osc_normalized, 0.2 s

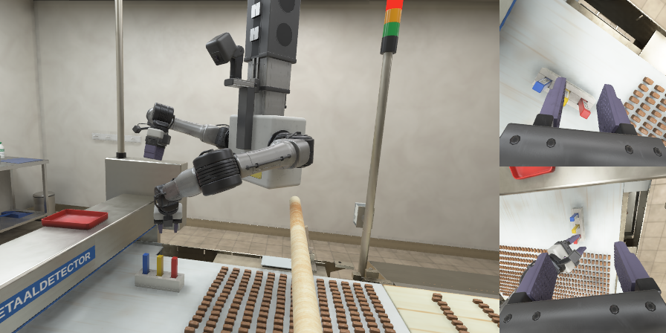R 402 -194 1363, 23 7 -97, -62 -76 -20, 74. L 387 -61 1113, -17 -45 -88, -93 36 0, 42. Base. Camera 734 884 1515, -59 -79 -16, -80 59 6

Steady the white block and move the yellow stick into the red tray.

[-0.036, 0.161, -0.243, -0.073, -0.029, -0.025, -0.58, 0.063, 0.049, -0.057, -0.087, 0.067, -0.069, 0.11, 0.000, 0.000, 0.000]
